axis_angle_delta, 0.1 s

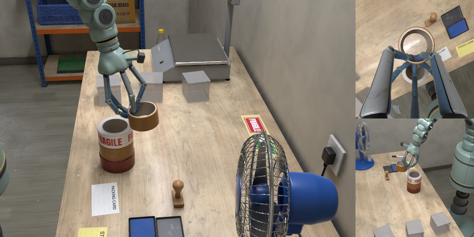R 396 379 207, 28 7 -96, -57 -79 -23, 13, tips 0 -13 188, 7 -2 192, 11 15 190, -4 6 190, -14 -5 189. Camera 1116 -323 849, -51 66 -55, 78 62 2

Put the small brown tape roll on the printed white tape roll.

position: -2.3 -0.8 -0.2; rotation: -0.15 0.87 0.47 3.3; gripper: 0.0; thumb: 0.0 0.2 -0.1; index: -1.6 0.5 -0.8; middle: -0.7 -0.9 -0.4; ring: 0.7 -0.9 -0.5; little: 0.8 0.2 -0.3
